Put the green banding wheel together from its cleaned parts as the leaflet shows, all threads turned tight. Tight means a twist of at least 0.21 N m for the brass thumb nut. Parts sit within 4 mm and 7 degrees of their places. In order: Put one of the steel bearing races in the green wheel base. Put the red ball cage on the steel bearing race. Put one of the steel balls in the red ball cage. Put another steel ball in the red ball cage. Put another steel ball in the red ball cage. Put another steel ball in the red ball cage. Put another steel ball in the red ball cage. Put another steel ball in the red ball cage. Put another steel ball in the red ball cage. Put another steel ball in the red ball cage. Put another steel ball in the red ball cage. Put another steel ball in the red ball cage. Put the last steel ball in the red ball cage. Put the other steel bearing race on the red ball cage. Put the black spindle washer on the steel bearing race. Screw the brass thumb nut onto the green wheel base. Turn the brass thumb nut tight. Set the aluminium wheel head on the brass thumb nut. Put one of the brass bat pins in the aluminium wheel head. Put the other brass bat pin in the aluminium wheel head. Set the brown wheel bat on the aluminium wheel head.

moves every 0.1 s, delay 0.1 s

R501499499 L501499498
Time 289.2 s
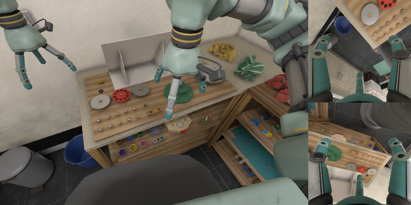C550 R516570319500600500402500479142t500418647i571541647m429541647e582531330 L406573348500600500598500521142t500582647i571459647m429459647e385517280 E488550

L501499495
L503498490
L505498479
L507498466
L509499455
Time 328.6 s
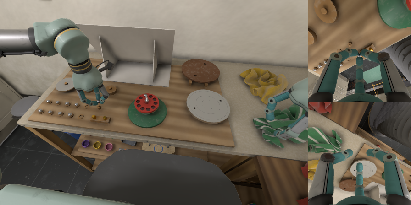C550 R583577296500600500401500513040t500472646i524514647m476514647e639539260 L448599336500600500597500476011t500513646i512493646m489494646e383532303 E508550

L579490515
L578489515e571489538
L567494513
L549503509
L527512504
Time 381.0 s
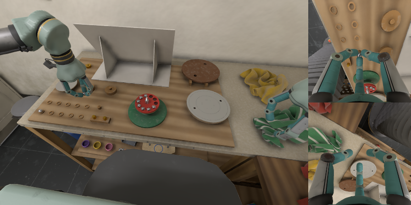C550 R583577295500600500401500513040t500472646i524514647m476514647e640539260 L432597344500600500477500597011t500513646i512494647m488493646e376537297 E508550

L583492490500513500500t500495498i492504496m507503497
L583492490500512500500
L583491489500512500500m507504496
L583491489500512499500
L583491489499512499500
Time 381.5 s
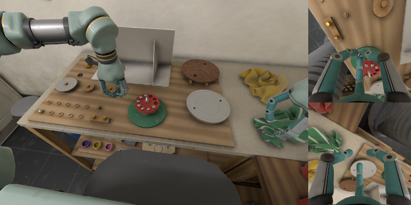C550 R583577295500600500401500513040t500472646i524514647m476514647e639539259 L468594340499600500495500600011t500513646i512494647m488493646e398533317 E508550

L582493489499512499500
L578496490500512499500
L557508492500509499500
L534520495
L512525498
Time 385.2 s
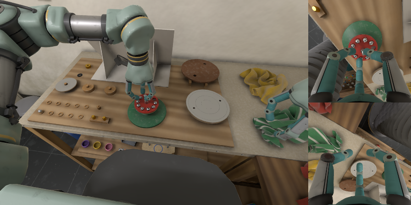C550 R583577295500600500401500513040t500472646i524514647m476514647e639539260 L481593336500600500503500600022t500519646i517491647m484490646e411532324 E508550

L413507499500488500500
L414507499500487500500
L414507499500488501500
L414507499500488501500
L414507499500488501500
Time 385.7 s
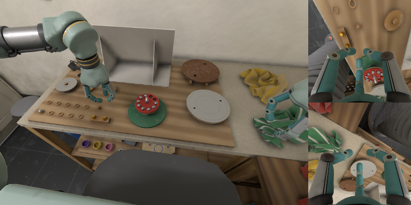C550 R583577295500600500401500513040t500472646i524514647m476514647e640539259 L448596336501600500486500599022t500519646i517491647m484490646e387536308 E508550

L414507499500487500500e454511445
L415507499500487501500
L415507499500488501500
L415507499500488501500
L415507499500488501500
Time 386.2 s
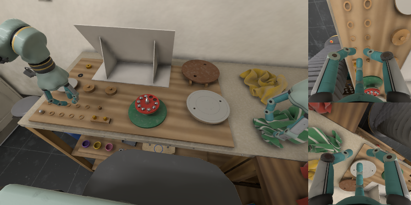C550 R583577295500600500401500513040t500472646i524514647m476514647e640539260 L412600336500600500468500595022t500519646i517491647m484490646e367542285 E508550

L416508499501488501500
L422516499500489501500
L432524498500490501500
L456530499500493501500
L478530499
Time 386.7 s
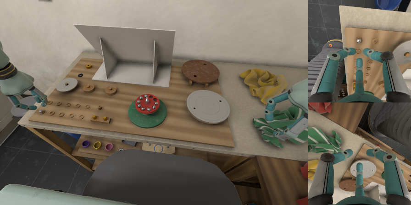C550 R583577296500600500401500513040t500472646i524514647m476514647e640539260 L379607336500600500453500588022t500519646i517491647m484490646e360548269 E508550

L495526499
L500520499
L501511499
hold
hold
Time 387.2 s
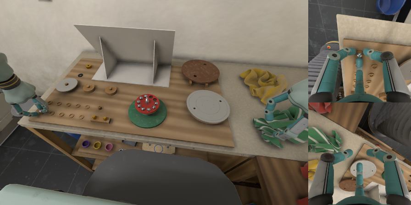C550 R583577296500600500401500513040t500472646i524514647m476514647e640539260 L376617336500600500451500587023t500519646i517491647m484490646e360550267 E508550

hold
hold
hold
L502498499
L503498499
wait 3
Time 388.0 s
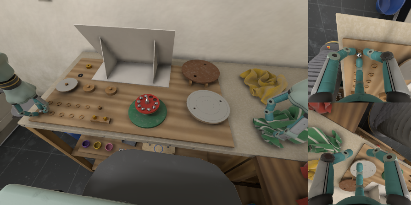C550 R583577296500600500401500513040t500472646i524514647m476514647e640539260 L376617336500600500451500587023t500519646i517491647m484490646e360550267 E508550

Lt500499500i497501499m501501500
Lt500495500i495503499m504503500
hold
Lt500495500i496502500m504503500
Lt500495500i496502500m504503500
Lt500499499i498501499m502501499
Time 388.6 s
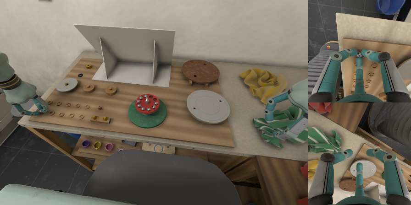C550 R583577296500600500401500513040t500472646i524514647m476514647e640539260 L376617336500600500451500587013t500514647i513493647m487492647e360550267 E508550

Lt500496498i494503497m506503497
Lt500493496i490506494m510505494
Lt500492496i489506494m511506494
L501491499
L502481499
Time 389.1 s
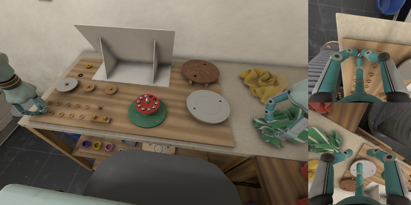C550 R583577296500600500401500513040t500472646i524514647m476514647e640539260 L376617336500600500451500587011t500513646i512493646m488493646e360550267 E508550

L512466499
L527455500
L549458501
L568469502e512483529
L580483502
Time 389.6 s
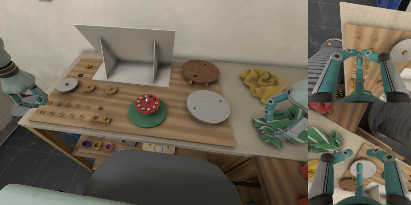C550 R583577296500600500401500513040t500472646i524514647m476514647e640539260 L386603337500600501451499587011t500513646i512493646m488493646e361548269 E508550

L584489502
L584491503
L584491502500500499500
L584491502
L584491502
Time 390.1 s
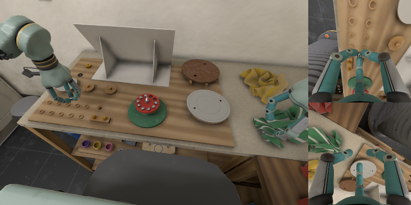C550 R583577295500600500401500513040t500472646i524514647m476514647e640539260 L425598338499600501452499587011t500513646i512493646m488493646e372539292 E508550

L585491502
L585491503e556488555
L584491502
L584491503
L583491502
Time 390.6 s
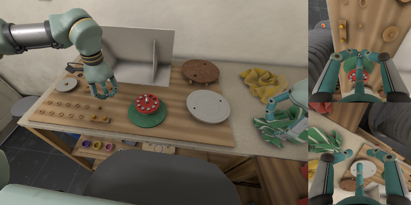C550 R583577295500600500401500513040t500472646i524514647m476514647e639539259 L457595340499600501452499587011t500513646i512493646m488493646e390535311 E508550

L583492502
L583492502
L582494502
L565504502
L541517501
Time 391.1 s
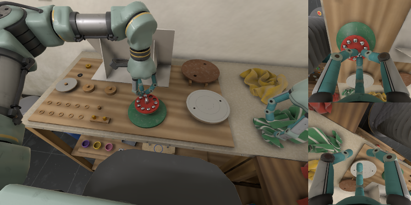C551 R583577295500600500401500513040t500472646i524514647m476514647e639539259 L495593342499600500452499587011t500513646i512493646m488493646e426533329 E508550

L517525500
L504523499
L499514499
hold
hold
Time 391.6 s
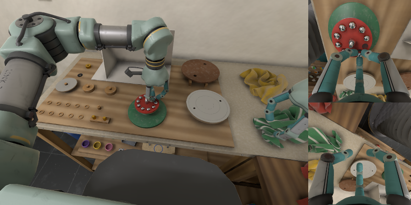C551 R583577295500600500401500513040t500472646i524514647m476514647e639539259 L500601342500600500451499587011t500513646i512493646m488493646e431539330 E508550

hold
L499499499
hold
hold
L498499499
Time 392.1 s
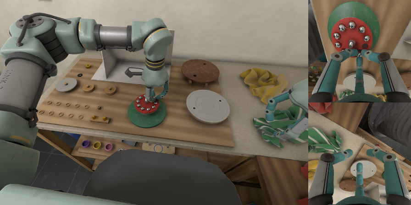C550 R583577295500600500401500513040t500472646i524514647m476514647e639539259 L500601342500600501451499587011t500513646i512493646m488493646e431539331 E508550

L497499499
L497499499
L497499499
Li490507494
hold
hold
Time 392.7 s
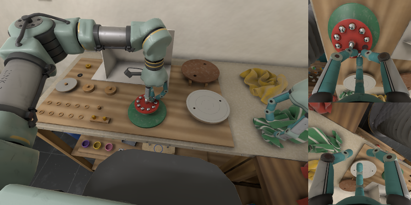C550 R583577295500600500401500513040t500472646i524514647m476514647e639539259 L499601342500600501451499587011t500513646i512494646m488493646e430539330 E508550

Lt500496498i493504496m506503497
Lt500499500i499500500m501501500
Lt500501500i501499500m499499500
Lt500502500i502499500m498499500
Lt500503499i503498499m497498499
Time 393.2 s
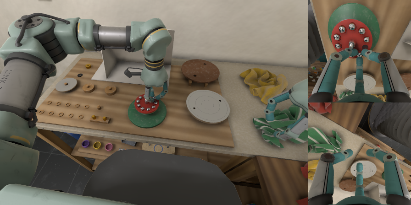C550 R583577295500600500401500513040t500472646i524514647m476514647e639539259 L499601342500600501451499587014t500515647i513493647m487492647e430539330 E508550

Lt500505500i505497500m496497500
Lt500505500m496498500
hold
hold
L499498499
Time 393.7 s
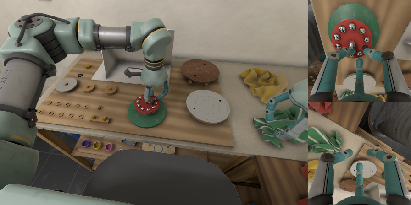C550 R583577295500600500401500513040t500472646i524514647m476514647e639539259 L499601342500600501451499587025t500521646i518490647m482490646e430539330 E508550

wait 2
L499496499
L499491499
L494484501500501498500
L484475506499505494500
L469473512497509488500
L453481520495515480500
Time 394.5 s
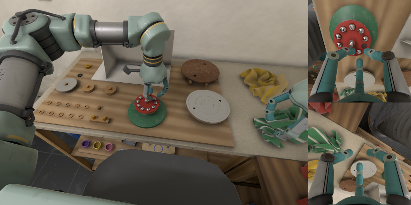C550 R583577295500600500401500513040t500472646i524514647m476514647e639539259 L497595343503600500454501589025t500521646i518490647m482490646e423536328 E508550

L440492526494519474500
L434503529493522471500
L439510528494521473500
L453521522496516479500
L469531514498510487500
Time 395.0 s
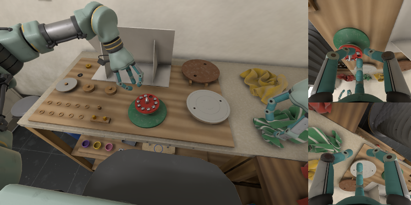C550 R583577295500600500401500513040t500472646i524514647m476514647e640539259 L475594354537592485484522596025t500521646i518490647m482490646e397548317 E508550

L484539506
L494540501500502498500
L498535499
L500526499
L500514499
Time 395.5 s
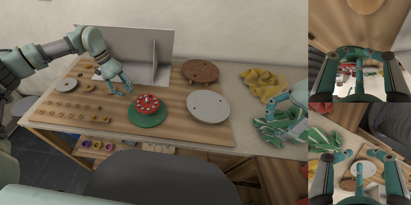C551 R583577295500600500401500513040t500472646i524514647m476514647e639539259 L468608356544588482492524597025t500521646i518490647m482490646e394556316 E508550

L500505499
hold
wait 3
L501498499
hold
hold
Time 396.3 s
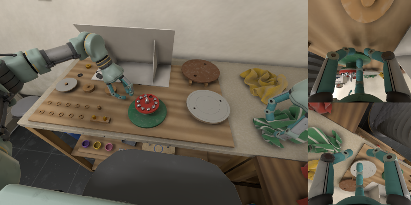C550 R583577295500600500401500513040t500472646i524514647m476514647e640539259 L469612356544588482492524597025t500521646i518490647m482490646e394558316 E508550

hold
L498492497501502501500
L496483496502503503500
L493467494504507505500
L489454491506509507500
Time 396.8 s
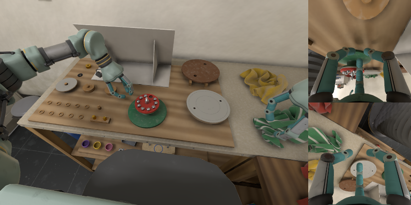C551 R583577295500600500401500513040t500472646i524514647m476514647e640539259 L468609356541589482494522597025t500521646i518490647m482490646e394556316 E508550

L485445485507512509500
L480445478508513510500
L474451468508514511500
L470459461508514511500
L466466455508514511500
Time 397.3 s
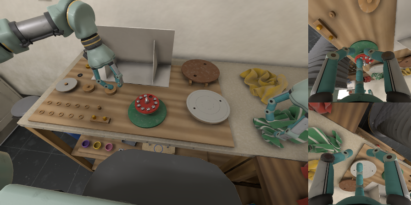C551 R583577295500600500401500513040t500472646i524514647m476514647e639539259 L460588348526596486509512599025t500521646i518490647m482490646e391541313 E508550

L465471453508514510500
L465474451507513510500
L465475451507513510500
L466476452507513510500
L468477455506512510500
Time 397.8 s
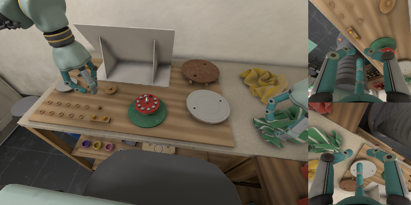C550 R583577295500600500401500513040t500472646i524514647m476514647e640539260 L444576326508600496529502596025t500521646i518490647m482490646e378531297 E508550

L475481463505510508500
L482486474503507506500
L490492486
L496496494
hold
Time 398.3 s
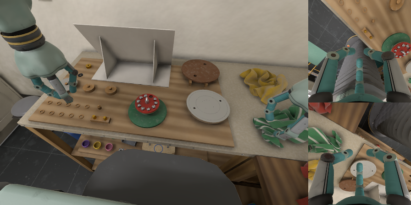C550 R583577296500600500401500513040t500472646i524514647m476514647e640539260 L436571316500600500538500592025t500521646i518490647m482490646e373528290 E508550

hold
hold
B500501501
B498507511
B495518528
B493527543
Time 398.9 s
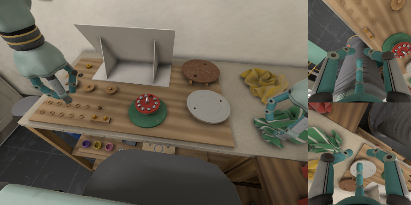C550 R583577295500600500401500513040t500472646i524514647m476514647e639539260 L436570316499600500538500592025t500521646i518490647m482490646e372528290 E508550

B493529545
B495522533
hold
hold
hold
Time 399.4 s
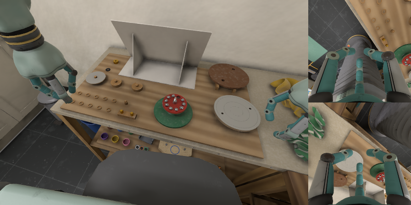C550 R584576295501600500401501513040t500472646i524514647m476514647e644539259 L437571316501600500538500592025t500521646i518490647m482490646e378528291 E508550

hold
hold
hold
hold
hold
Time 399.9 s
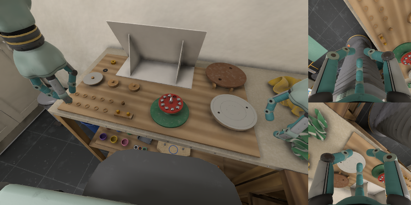C550 R583577295500600500401500513040t500472646i524514647m476514647e640539260 L436571316500600500538500592025t500521646i518490647m482490646e373528290 E508550

hold
hold
hold
hold
hold
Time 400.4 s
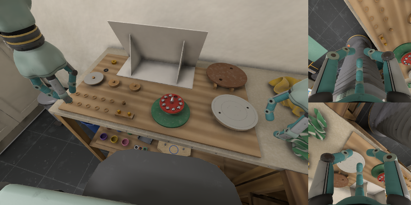C550 R583577295500600500401500513040t500472646i524514647m476514647e639539260 L436570316500600500538500592025t500521646i518490647m482490646e373528290 E508550

R500499499
R502499499 B500502500
R505499498 B499504501
R507499498 B499506502
R508498497 B499508502
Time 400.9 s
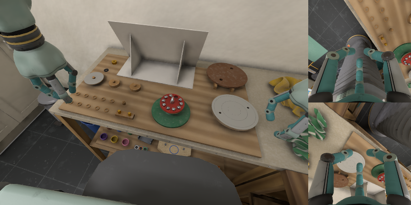C550 R584577295500600500401500513040t500472646i524514647m476514647e639539259 L436570316499600500538500592025t500521646i518490647m482490646e373528290 E508550

R511498497500501500500 B499510502
R513498498 B498511502
R515499497 B498512503
R517499496 B498513503
R519499496 B498515503
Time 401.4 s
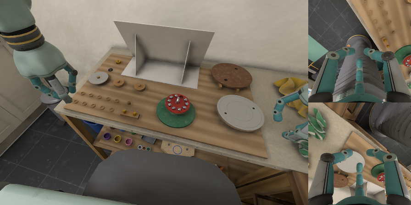C550 R589577295499600500401500514040t500472646i524514647m476514647e642539254 L436571316500600500538500592025t500521646i518490647m482490646e373528290 E508550

R520499497500501499500 B498516503
R520499496 B498517504
R520498496 B498517504
R522498495500501500500 B497517504
R523499495 B497518504
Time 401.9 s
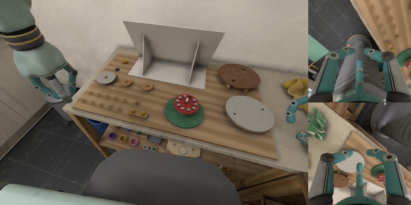C550 R598577294500600500401500515040t500472646i524514647m476514647e643541245 L436571316500600500538500592025t500521646i518490647m482490646e372528290 E508550

R524499495501502500500 B497518504
R523499495 B498518504
R521498496 B498517504
R521499496 B498516504
R520499496500501500500 B497515504
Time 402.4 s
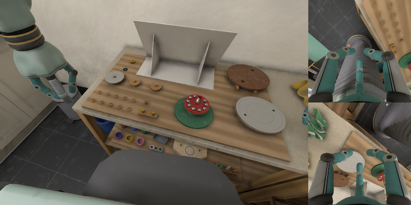C550 R607577292500600500401500517040t500472646i524514647m476514647e645542238 L436570316500600500538500592025t500521646i518490647m482490646e373528290 E508550

R520499495 B497515503
R518499495 B498514503
R516499496 B499513503
R514499497 B499511503
R513499498500501500500 B498509502
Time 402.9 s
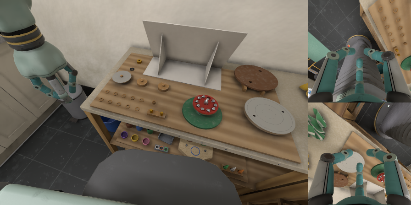C550 R616577291499600500402499518040t500472646i524514647m476514647e646544233 L436570316500600500538500592025t500521646i518490647m482490646e373528290 E508550

R510499497 B499507502
R509499497 B499506501
R506499497 B500505501
R503499499
hold
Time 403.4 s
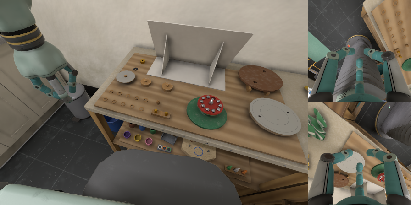C550 R620577290499600500402499519040t500472646i524514647m476514647e646545231 L436570316500600500538500592025t500521646i518490647m482490646e373528290 E508550

hold
hold
hold
hold
hold
